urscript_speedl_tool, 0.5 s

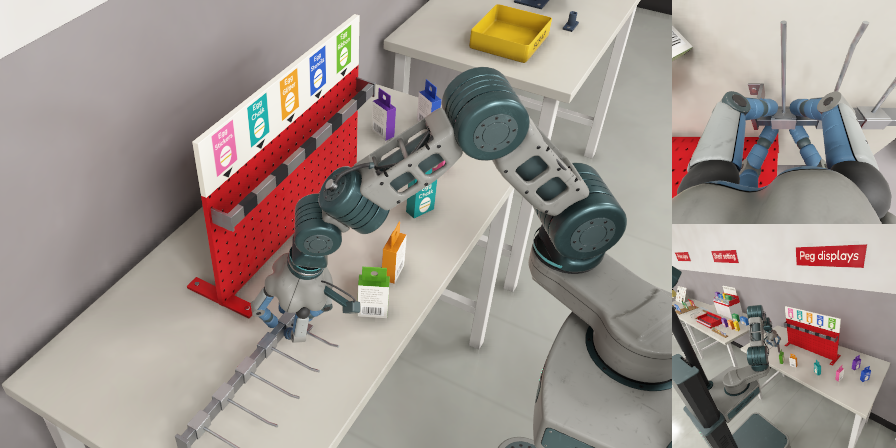R -87 995 851, -22 97 14, -95 -18 -25, 30, tips 0 -24 157, 24 0 157, 0 24 157, -24 0 157. Base. Camera 1073, 0 67 74, 100 0 0

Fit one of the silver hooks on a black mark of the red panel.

speedl(in_tool([-0.023, 0.005, -0.070, 0.00, 0.00, 0.00]), a=5)
rq_move(238)
set_thumb([0.000, 0.023, -0.016])
set_index([-0.036, 0.000, -0.024])
set_middle([0.000, -0.034, -0.026])
set_ring([0.036, 0.000, -0.026])
set_base([0.000, 0.000, 0.000])
